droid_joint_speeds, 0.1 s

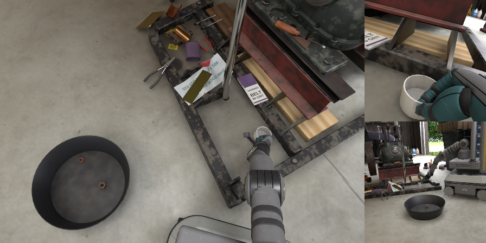R joints -5 107 -14 44 -140 16 -144, 637 -38 37, 43 31 -85, 59 -81 0, 0, tips 12 41 103, 16 48 105, 4 57 104. Torso joints 24. Camera 90 177 1084, 46 10 -88, 26 -97 2

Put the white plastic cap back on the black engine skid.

[-0.01, 0.05, -0.03, -0.07, 0.08, -0.03, -0.05, 1.00, 0.000, -0.032, 0.019, 0.000, 0.018, 0.007, 0.000, 0.016, 0.005, 0.000]
